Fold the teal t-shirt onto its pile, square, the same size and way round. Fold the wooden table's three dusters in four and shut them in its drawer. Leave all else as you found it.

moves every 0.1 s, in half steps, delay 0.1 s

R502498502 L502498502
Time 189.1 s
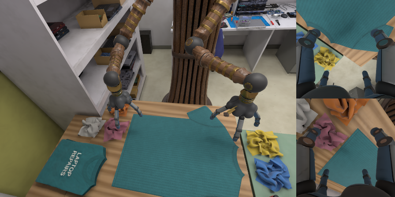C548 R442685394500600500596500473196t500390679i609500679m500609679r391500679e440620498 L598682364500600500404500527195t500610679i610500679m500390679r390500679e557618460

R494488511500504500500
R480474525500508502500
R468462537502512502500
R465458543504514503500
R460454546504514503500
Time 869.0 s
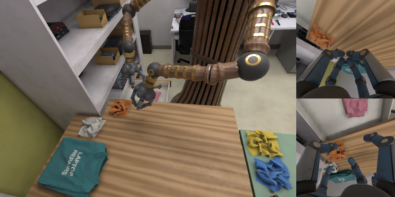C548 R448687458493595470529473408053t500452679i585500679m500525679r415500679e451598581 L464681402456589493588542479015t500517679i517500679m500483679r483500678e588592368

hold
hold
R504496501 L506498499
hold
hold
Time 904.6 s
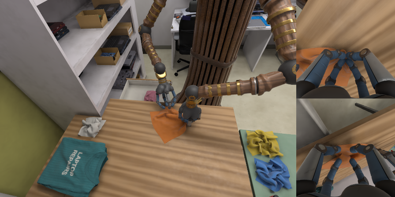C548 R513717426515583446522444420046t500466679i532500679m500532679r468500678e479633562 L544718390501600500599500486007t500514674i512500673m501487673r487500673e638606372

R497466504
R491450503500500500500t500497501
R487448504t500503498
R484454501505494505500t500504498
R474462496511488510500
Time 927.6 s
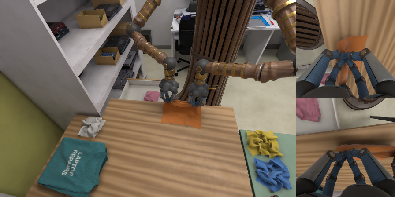C548 R515701427495599486546490412000t500493678i512499673m503512678r489499676e461612522 L559701413495599486552490415007t500514674i511500673m501487673r488500673e637592363

R505506517 L505504519
L503500507
hold
hold
hold
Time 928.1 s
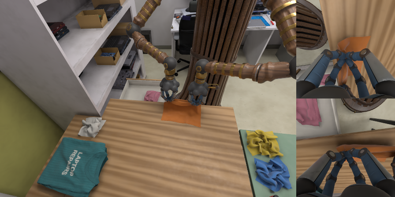C548 R516703431496599487546490412000t500493678i512499673m503512678r489499676e461613524 L560703417495599486552491415007t500514674i511500673m501487673r488500673e637594364

R499498504
hold
R497500504
hold
hold
hold
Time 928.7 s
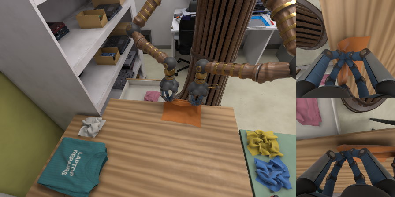C548 R516703431496599487546490412000t500493678i512499673m503512678r489499676e461613524 L560703417495599487552491415007t500514674i511500673m501487673r488500673e637594364

hold
R502498490502500500500 L502498490504500499500
R502496476504498499500 L504498476509498497500
R499496465507496497500 L501498466509496497500
R498498463509496497500 L498500463509496497500
R494502463508498499500 L496504463509496497500
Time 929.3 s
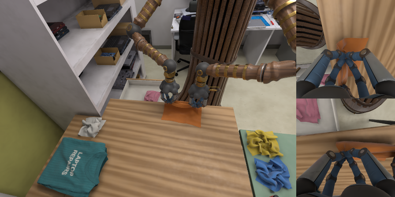C548 R516703425498600491548493412000t500493678i512499673m503512678r489499676e462612519 L560703411498600492554494416007t500514674i511500673m501487673r488500673e639591363

R490506462506500499500 L492510464509498497500
R488514462506500499500 L489516466506500499500
R488522462506500499500 L489522466506500499500
R489526466504500499500 L491526466504500499500
R489526468502500498500e520496465 L491526468504502499500
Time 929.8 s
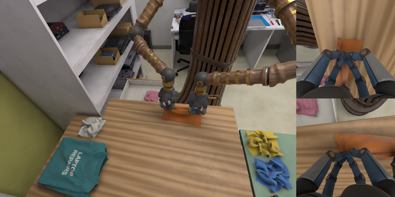C548 R513707414499600499548499412000t500493678i512499673m503512678r489499676e467611506 L558708401500600499555499416007t500514674i511500673m501487673r488500673e640587361

R490526472e519496469 L492524472
R492524474e519500473 L494522475
R493524481 L495522481
R494520485 L496520487
R497510493 L499512494
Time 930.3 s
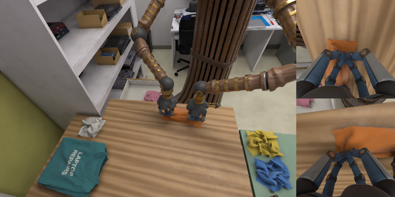C548 R511715406500600500548500412000t500493678i512499673m503512678r489499676e472611498 L556715393500600501554500416007t500514674i511500673m501487673r488500673e637588361

hold
R500498502
R499498504500500500500
hold
hold
hold
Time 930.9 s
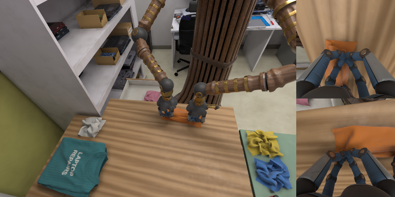C548 R510716406500600500548500412000t500493678i512499673m503512678r489499676e473611497 L556716393500600501554500416007t500514674i511500673m501487673r488500673e637589361

R500504502 L502504500
R501510504500502500500 L502510500498502500500
R503512507500504500500 L502514498498504500500
R501512506500504500500 L502514498
R499512504500504500500 L502512498500504502500
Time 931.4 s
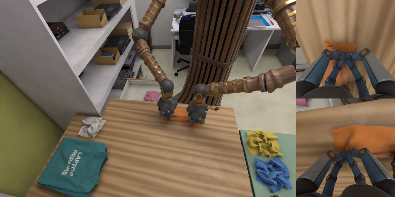C548 R511718406500600500546500411000t500493678i512499673m503512678r489499676e474612497 L556719392500600500553500415007t500514674i511500673m501487673r488500673e636590362

R499510504500504500500 L502512498
L502506498498502500500
R499500504
R499500504
hold
hold
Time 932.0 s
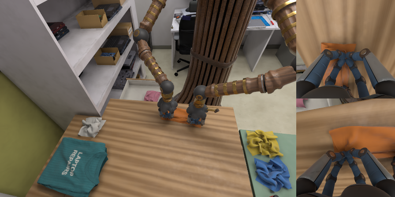C548 R511720406500600500545500410000t500493678i512499673m503512678r489499676e475613498 L556721391500600499551500414007t500514674i511500673m501487673r488500673e636591362

L502500502
R499500504
L502500502
L502500502
R500500502 L502502502
hold
R499500504
hold
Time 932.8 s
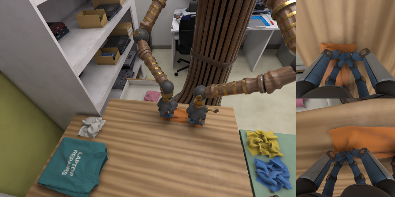C548 R511720406500600500545500410000t500493678i512499673m503512678r489499676e476613498 L556721391500600499551500414007t500514674i511500673m501487673r488500673e636591362

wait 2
Rt500522483i478501483m497467474r530501477 Lt500484489i478500484m499524483r523500483
R498500502t500500496i495501495m497488489r509501491 L504500501t500499497i496500495m499506494r506500494
Rt500480500i517501504m497515499r484501501 Lt500517503i518500504m499484503r484500503
R495500503t500472502i525502506m497526502r475502503 L504498501t500523504i525499506m499476505r476500505
R495498503t500474503i526501507m498530504r472502504 L504496501t500522505i526499507m499473507r474500507
R498498502t500487501i514500503m499517503r484501503 L502496500t500510502i514500504m500486504r486500504
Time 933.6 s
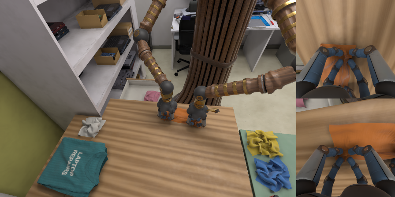C548 R510721406500600500545500410038t500470679i529500677m500528678r472500678e476613498 L556721391500600499551500414042t500533678i529500677m500471677r471500677e636591362

R498498502i504500501m500505501r495500501 L502496500t500502500i505500501r495500501
R497498504m500499500 L504498501t500499500m500500501
R495498503 L504498501m500501500
R496500501 L504500501
R496502501 L504500501
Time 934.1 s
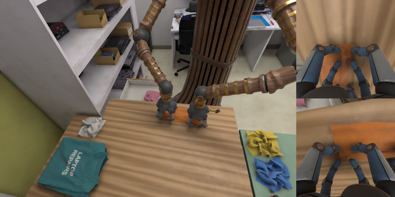C548 R509721406500600500545500410056t500462679i537500679m500538679r462500679e475613498 L557721390500600499551500414055t500537679i537500679m500463679r462500679e637590362

R497502504 L502500500
R497502504 L502502498
R497502504 L504500499
R496502501 Li501501501
R496502501 L502500500
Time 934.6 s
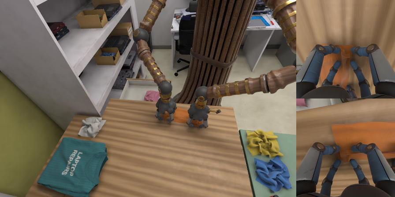C548 R509721406500600500544500410055t500463679i537501679m500537679r462500679e475613498 L558721390500600500551500414055t500537679i537499678m500463679r462500679e638590362

R495502503 L502500500
R495502503 L502502498i502502501
Ri499498499 Lm499500500
hold
L502502500
Li503503501
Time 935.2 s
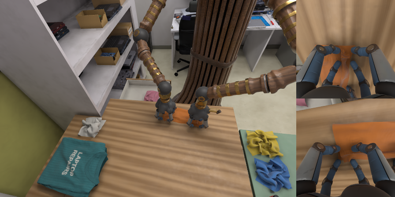C548 R508721406500600500544500410055t500463678i537500678m500537679r463500679e475613498 L558721389500600500551500414055t500537679i536499678m500463679r462500679e638590362

Rt500499501
R498488502 L502488500
R498464502 L504466501i504503502
R499442504 L502446502i502501501
R501432504498496500500i500501501 L504436503i499499500m501500500
R501432506498488502500e471470501 L510432500498492502500i498498499
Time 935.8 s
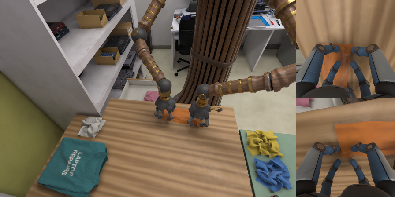C548 R508715406500600500545500410056t500462679i537499678m500537679r463500679e472612500 L559715389500600499551500414055t500537679i539502680m499463679r462500679e640586360

R504434513495478503500e467466503 L517432495493480503500
R503436519495472503500 L526434490491476505500
R506440525495468503500 L533436485491474505500
R505446533495468503500 L540438480491474505500
R504452535493472503500 L547444475493476505500
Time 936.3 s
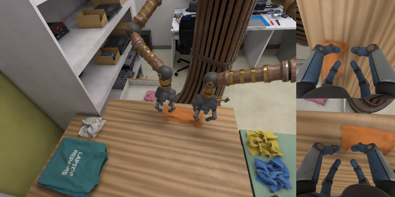C548 R508697410497600495563498422056t500462679i537500679m500537679r463500679e463604504 L564697386497600493565497424055t500537679i537500679m500463679r462500679e653577360

R506462537495474503500 L549452473493478503500
R506470535498478502500 L547460475493480503500
R504482527498484502500e482482511 L533472483496486501500
R502492514 L515488492498494500500
hold
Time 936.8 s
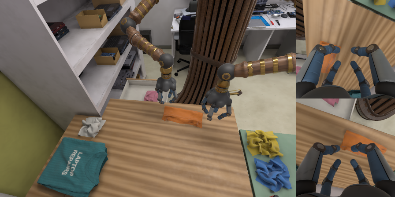C548 R510687418496599489579496439056t500462679i537500679m500537679r463500679e455598511 L576684379495599487578496438055t500537679i537500679m500463679r462500679e670569364

hold
hold
hold
hold
R504498503
